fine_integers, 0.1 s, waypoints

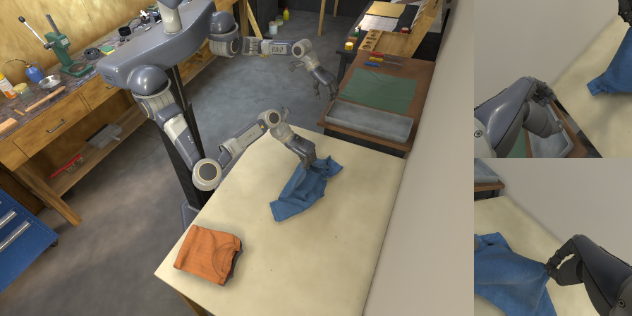R 543 14 995, 15 2 -99, 98 12 15, 0, tips 13 40 124, 21 47 125, 8 52 125, -12 47 121, -28 49 109. L 486 350 1043, 20 -6 -98, -93 30 -21, 42, tips 15 -18 124, 21 -75 125, 4 -76 125, -13 -76 122, -27 -78 109. Base. Camera 759 -703 1859, -40 53 -75, 85 51 -10
54299,1362,99496,20102,22748,1771,0,1276,4018,12405,2122,4711,12457,795,5156,12527,-1240,4680,12116,-2799,4909,10923,48629,35005,104279,-17756,24229,-2487,4217,1496,-1812,12432,2097,-7485,12518,374,-7574,12477,-1251,-7588,12175,-2743,-7772,10941,0,0,0

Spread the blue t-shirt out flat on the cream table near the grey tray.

50352,-755,103342,19555,23123,2010,0,2066,7956,10136,1826,2611,11289,524,4050,11921,-1240,4720,12159,-2753,4930,10921,48629,35026,104243,-17822,24221,-2438,4216,1499,-1758,12420,2101,-7498,12519,431,-7577,12501,-1265,-7563,12186,-2736,-7778,10938,8,-52,-3
